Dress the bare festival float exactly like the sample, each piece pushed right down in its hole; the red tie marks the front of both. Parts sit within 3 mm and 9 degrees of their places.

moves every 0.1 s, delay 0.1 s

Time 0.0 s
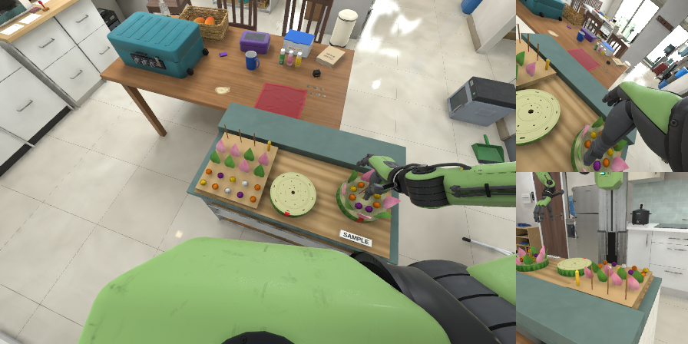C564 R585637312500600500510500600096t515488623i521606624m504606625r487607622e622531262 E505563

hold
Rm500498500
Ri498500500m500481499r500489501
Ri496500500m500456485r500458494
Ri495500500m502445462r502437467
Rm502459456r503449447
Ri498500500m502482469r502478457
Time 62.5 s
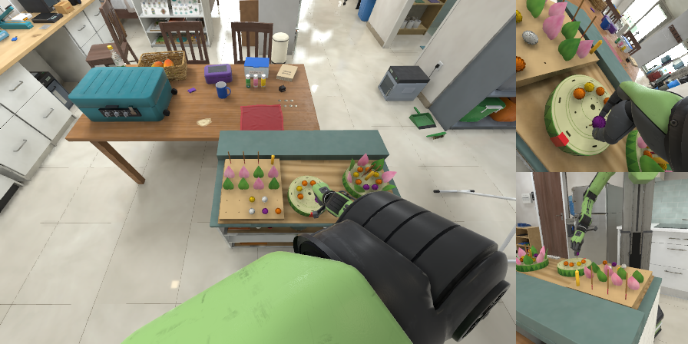C558 R569699339521597506474500596014t516526624i515564626m507545563r490543556e594611258 E472558

hold
hold
R500500500
R501500500
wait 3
R499501500
R499503499
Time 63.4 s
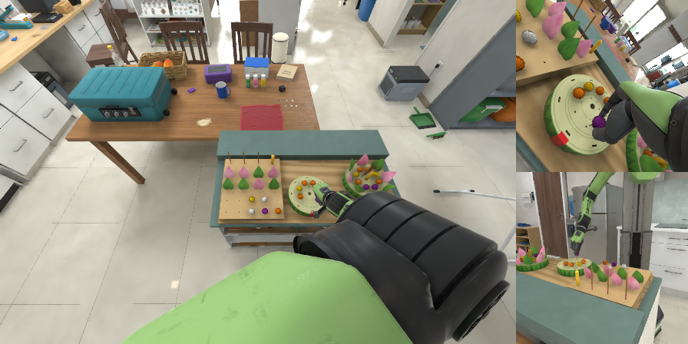C558 R569699338521598506474500596014t516526624i515564626m507545563r490544556e594611258 E472558

R499504498500499500500
R500504499
R500504500
R500504501
R500504501500501500500
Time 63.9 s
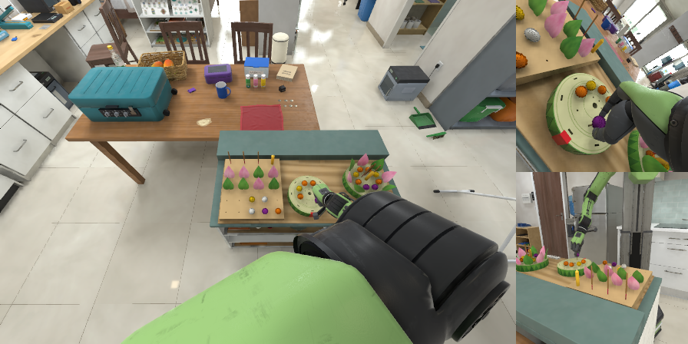C558 R569701338521598506473500596014t516526624i515564626m507545563r490544556e593612257 E472558

R500504501
R500504500500500500500
R500505500
R500506500
R500506500
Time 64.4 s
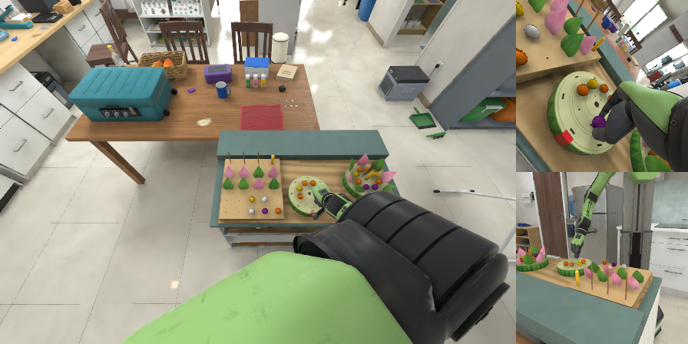C558 R569703338521598506473500596014t515526624i515564626m507545563r490544556e591613257 E472558

R499506500
R499506500
R500505500500499500500
R500505500
R500504500
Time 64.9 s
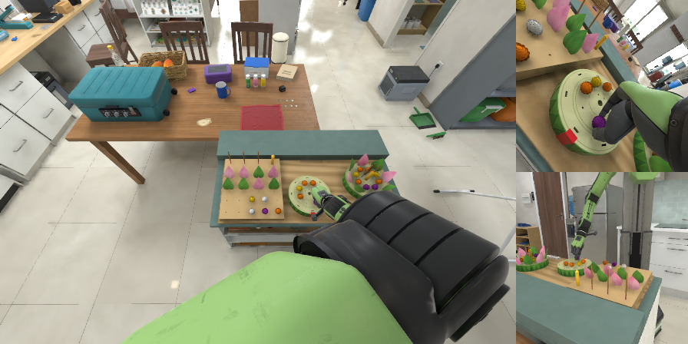C558 R569706338521598506472500596014t515526624i515564626m507545563r490544556e589615257 E472558

hold
hold
R501501500t501510498i501490497
R501500500t500503499i500497499
Rt500499500i500501500
R500499500t500498500i500502500
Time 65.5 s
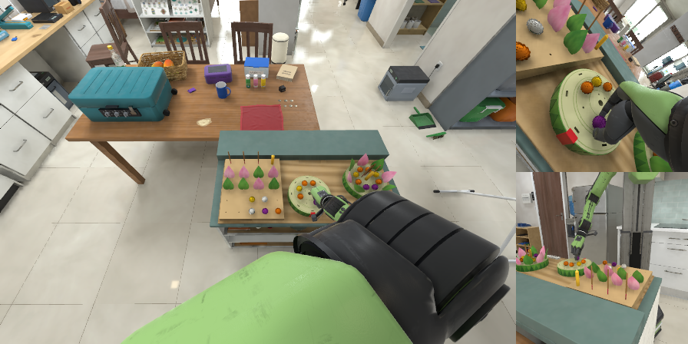C558 R569706338521598506472500596014t515526624i515565626m507545563r490544556e589616257 E472558

R500493500500500500500t500497500i500503500
R500487500t500496500i500505500m500500501
R499482500t500496500i500506500m500499505r500498504
R496481500t500499501i500504500m500498507r500499505
R486483500500498499500m499499507r500499505
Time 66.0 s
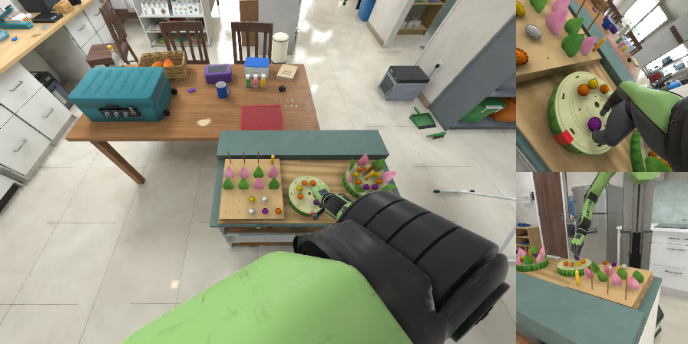C558 R569702338521597507472499596022t514521624i515571626m507544565r490543557e592613257 E472558

R474488502t501501500m499500506r500499505
R459493502499497499500r500499505
R450496503499496500500r500499504
R445498502499494500500m500501501r500499502
R444500502499492500500
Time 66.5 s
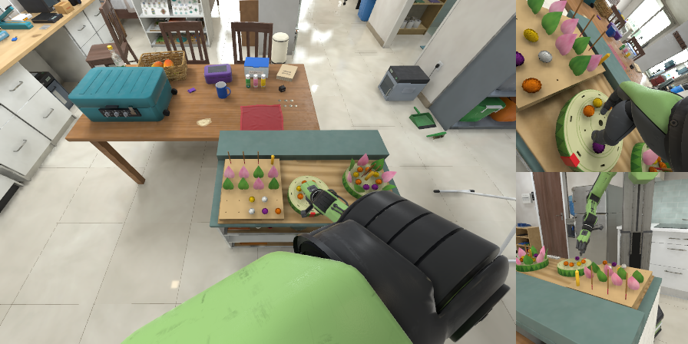C558 R554696339522597507468501595022t515521624i515573626m506543573r490541565e586618256 E472558

R444500502499490499500
R444500502499489499500m500500501
R443500502500487499500
R443501501500487500500
R443501501500487500500
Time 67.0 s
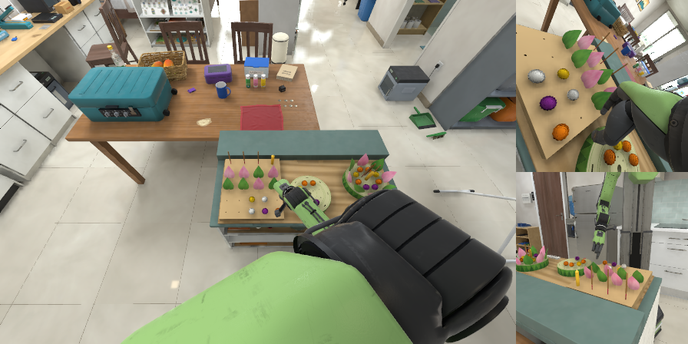C558 R525696341522597509451502587022t515521624i515573626m506543574r490540566e563630255 E472558

R444502501501488501500
R448504502501489502500
R453507501501491502500
R466510501500494502500
R479512500500496501500
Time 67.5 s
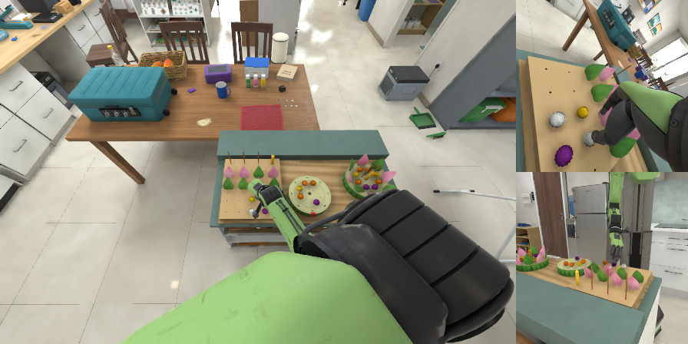C558 R498698342518597515435501576022t515521624i515573626m506543574r490540566e542634256 E472558

R491508499
R496503499
hold
hold
R499508501t500498500i500502499
